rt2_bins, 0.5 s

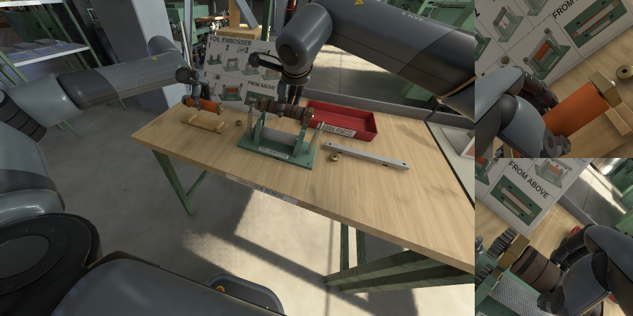R 603 9 162, 0 -1 -100, 99 -14 0, 32, tips 17 23 124, 26 72 124, 6 72 125, -15 72 121. L 662 318 101, 0 -1 -100, -99 17 0, 32, tips 17 -21 123, 26 -69 125, 6 -69 125, -15 -70 121. Base. Camera 129 23 423, 65 19 -74, 27 -96 0

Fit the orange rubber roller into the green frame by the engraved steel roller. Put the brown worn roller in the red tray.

0 172 76 151 128 122 127 209 128 128 128 128 128 128 128 128 128 128 128 128 120 81 196 128 128 128 210 128 130 129 129 127 128 128 128 128 128 128 128 128 128 128
